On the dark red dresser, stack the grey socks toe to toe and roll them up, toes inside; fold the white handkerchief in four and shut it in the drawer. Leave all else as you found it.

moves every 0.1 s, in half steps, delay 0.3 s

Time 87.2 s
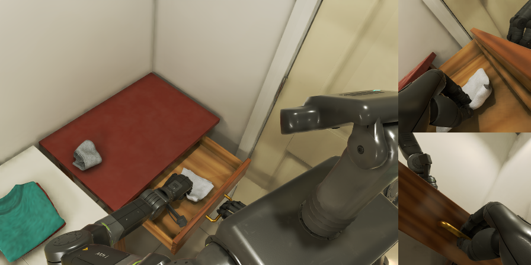C550 R557751374427534559472406520000t516543623i520554624m504553624r487557621l473555609e640700315 L526754392523593530443538427000t515462625i521448626m504449626r487453622l472451610e460680307

hold
L502500499
Ri500487494
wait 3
Rl500495499 Lt502485494i499508497m500501498r500496500l500496500
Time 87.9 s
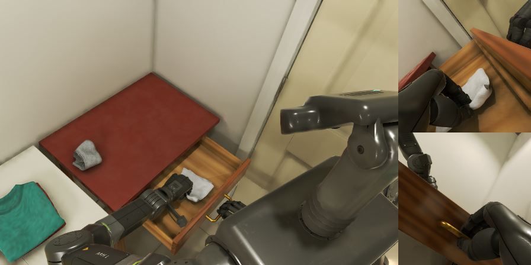C550 R557751374427534559472406520000t515543623i521554624m505553624r487557621l473555609e640700315 L526754392523593530443538427000t515462625i521448626m504449626r487453622l472451610e460680307

Lt501499498i500496500m500493500r500489501l499489500
Rt503532482 Lt500508499i500488500m500488500r500486501l499485501
Lt500511500i500488499m500488500r501491499l500486500
Lr500492499l502494499
Lt500504500i500497499m500497500l501497499
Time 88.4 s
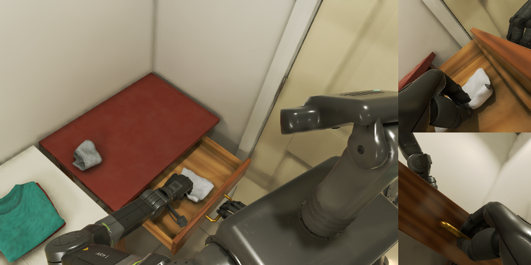C550 R557751374427534559472406520000t515543623i521554624m505553624r487557621l473555609e640700315 L526754392523593530443538427004t515462624i521443626m504443625r487443622l471441610e460680307

hold
Rl500494498 L500498500i500501500m500501500
Rm500497499 L493492492l500499500
Ri499488495 L486482484
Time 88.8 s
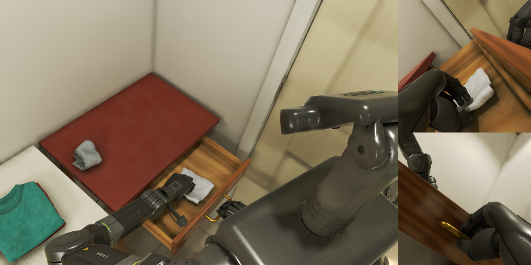C550 R557751374427534559472406520000t515543623i521554624m505553624r487557621l473555609e640700315 L526754392523593530443538427020t515470624i521435625m504435625r487436621l473434609e460680307

L482472479498500501500
Rm500497498 L484464478
Rl501494498 L482452479496500501500
L482438479495496504500
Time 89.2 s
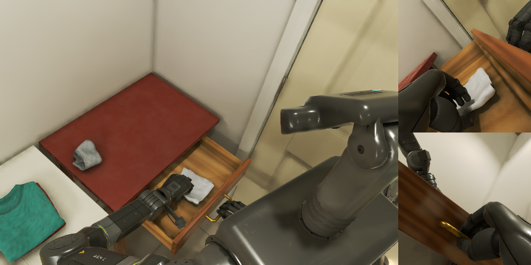C550 R557751374427534559472406520000t515543623i521554624m505553625r488557621l472555609e640700315 L524752389523593530443538427020t515471624i521436625m504436625r487436621l472433609e458679305

L484422478491490505500
L485412478489484506500
L484398480489480506500
L485394482489478506500
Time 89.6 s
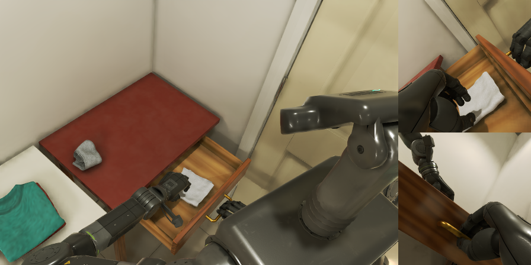C550 R557751374427534559472406520000t516543623i521554624m504553624r488557621l473555609e640700315 L520739384520594527444533424020t515471624i521436625m504436625r487436621l472433609e452677295

L485392482488476507500e483482493
L486398484488476507500e484476508
L490434489491484505500
Rm500497499 L497472497496494501500
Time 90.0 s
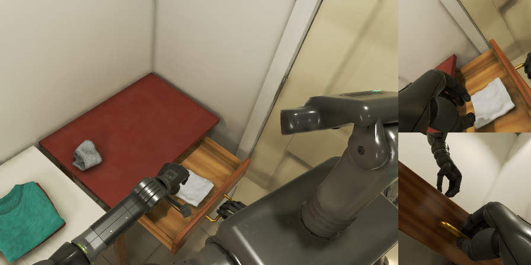C550 R557751374427534559472406520000t516543623i521554624m504553624r488557620l473555609e640700315 L517720380513596523454526415020t515471624i521436625m504436625r487436621l472433609e450677289

hold
hold
hold
hold
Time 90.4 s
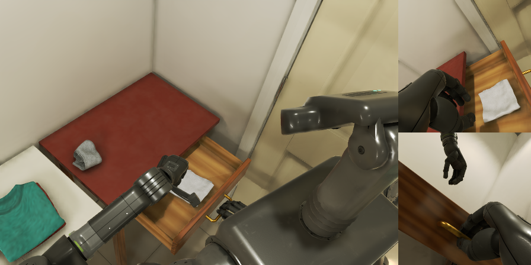C550 R557751374427534559472406520000t516543623i521554624m504553625r488557620l473555609e640700315 L515709378508598519462521410020t515471624i521436625m504436625r487436621l472433609e448673290

L499500503
L499500504
hold
hold
L499500503
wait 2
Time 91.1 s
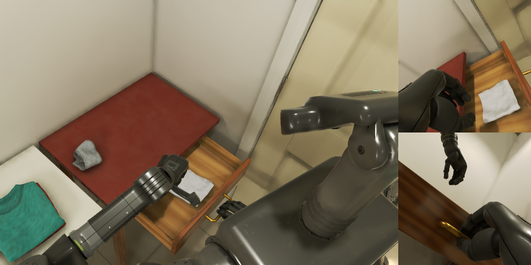C550 R557751374427534559472406520000t516543623i521554624m504553625r488557620l473555609e640700315 L516709378508598519461521410020t515471624i521436625m504436625r487436621l472433609e448673290

R474498522l502494498
R449498542
R426496561m500498499
R418496566
R413496570
R408498574
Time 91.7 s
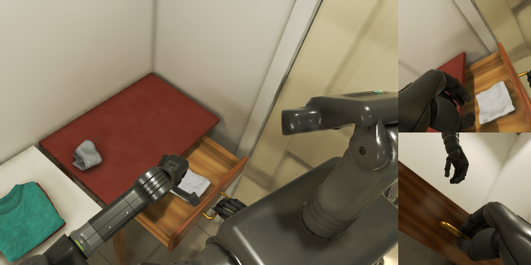C550 R552751378427534559473406520000t515543623i521553624m504552625r488557620l473555609e637701317 L516709378508598519461521410020t515471624i521436625m504436625r487436621l472433609e448673290

R408498574i499489495
R411496571
R419496564
R429496556
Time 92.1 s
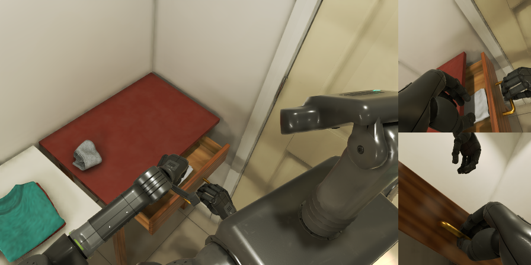C550 R533751393427534559473406520000t515543623i521553624m504552625r488557620l473555609e620708330 L515709378508598519461521410020t515471624i521436625m504436625r487436621l472433609e448673290

R444496544
R455496535
R463498528
R470496524
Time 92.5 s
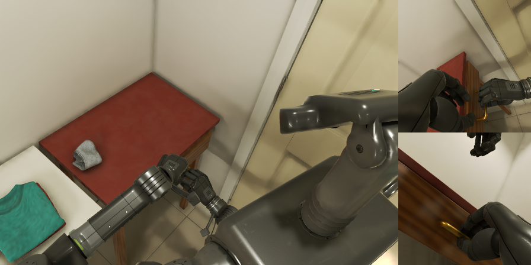C550 R518751405427534559473406520000t515543623i522553624m504552625r488557620l473555609e609709339 L515709378508598519461521410020t515471624i521436625m504436625r487436621l472433609e448673290

R481496513
R491496505i498491496m500494496
Rt504532482
Ri499491496
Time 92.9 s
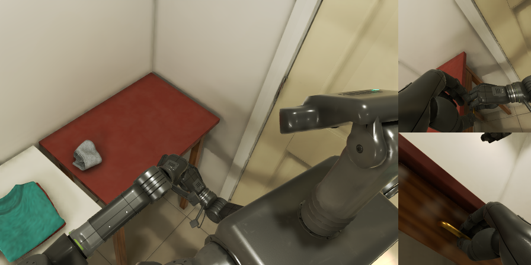C550 R510751411427534559473406520000t515543623i522553624m504552624r488556620l473555609e600708345 L515709378508598519461521410020t515471624i521436625m504436625r487436621l472433609e448673290

Rt505531483i499486493m501497498r500499500l503494498
Rt502517493i500493497m500498499l502497499 Lt500506500i500494500m500494500r500494500l500494500
Rt500501500i501501500m500500501r500501500l500499500 Lt500511500i500488500m500488500r500489500l500489500
Rt500499500m500501500l500501500 Lt500511500r500489500l500489500
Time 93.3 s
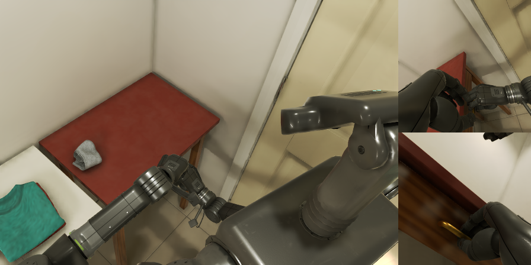C550 R510751411427534559472406520000t515543623i520552623m504550623r488555620l472555609e599708345 L515709378508598519461521410020t515471624i521436625m504436625r487436621l472433609e448673290

Rt500499499i501503500m500503500r500503500l500502500
Rt501500499i500503500m500503500r500503500
Rt501499499i500504500m500504500r500503500l500503500
Rt501491500i500510501m500510501r500509501l500507500
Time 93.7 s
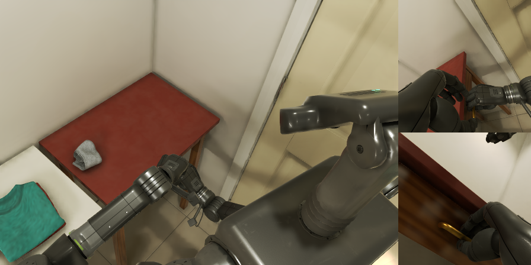C550 R509751412426534559473406521000t514539624i520553623m504551623r488556620l472556609e599708346 L515709378508598519461521410041t515481624i521425625m504425625r487425621l472422609e448673290

Rt501484501i500514502m500514502r500511501l500513500
Rt500486501m500513502r500510501l499511500
Rt500493501i501505501r500504501l500508500
Ri501501500m500504500
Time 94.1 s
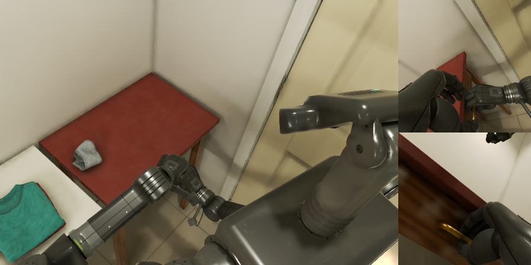C550 R509751412426534558473406521010t515534623i520561624m504559624r488563620l473562609e599708346 L515709378508598519461521410044t515483624i521424625m504424625r487423621l472421609e448673290

Rm500503500
R511494494m500503500
R527488480m500504501
R543478467
R553470457m500505501
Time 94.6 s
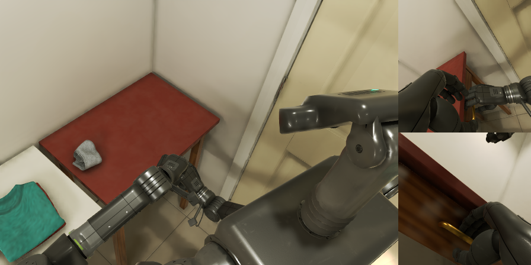C550 R509751412426534558473406521029t515524625i521568625m504567625r488570622l473572609e599708346 L515710378508598519461521410044t515483624i521424625m504424625r487423621l472421609e448673290

R556468456m500499500
R558462455
R560458455
R563452452
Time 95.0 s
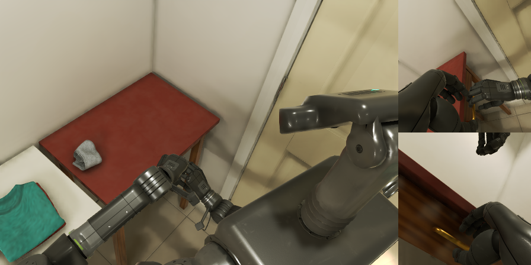C550 R518747405426535558473406521031t515524625i521569625m504571626r488570622l473572609e613709335 L515709378508598519461521410044t515483624i521424625m504424625r487423621l472421609e448673290

R550460461
R527478480
hold
R499500503
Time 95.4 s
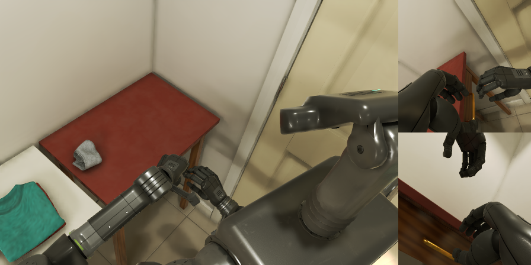C550 R528739396426535558473406521030t515524625i521569625m504569625r488570622l473572609e625707326 L515709378508598519461521410044t515483624i521424625m504424625r487423621l472421609e448673290

hold
hold
hold
hold
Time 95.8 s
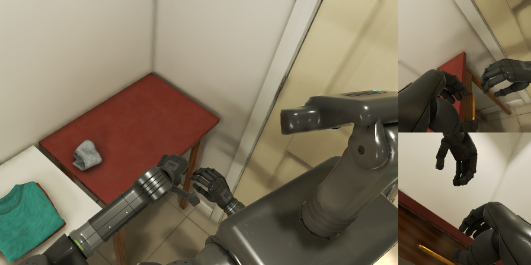C550 R532737394426534558473406521030t515524625i521569625m504569625r488570622l473572609e629705323 L515709378508598519461521410044t515483624i521424625m504424625r487423621l472421609e448673290

R499502503 L500498500
hold
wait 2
L500500500
hold
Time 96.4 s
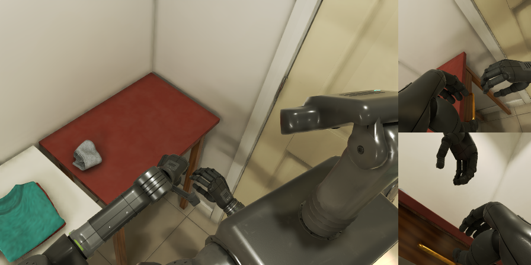C550 R532737394426534558473406521030t515524625i521569625m504569625r488570622l473572609e629705324 L515709378508598519461521410044t515483624i521424625m504424625r487423621l472421609e448673290

hold
hold
hold
hold
